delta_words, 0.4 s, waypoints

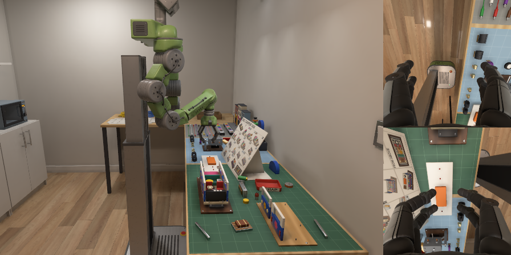R 98 425 1431, -1 100 1, -100 -1 -4, 41, tips 18 -28 147, 18 28 146, -18 28 147, -18 -28 146. L -146 402 1984, 0 100 -1, 100 0 5, 126, tips 18 74 147, 18 -74 147, -18 -74 147, -18 74 147. Base. Camera 1407, 0 24 97, 100 0 0

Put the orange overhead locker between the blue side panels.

R away 1 open 1t500500500i500500500m500500500r500500500 L down 1 away 1 B519605500
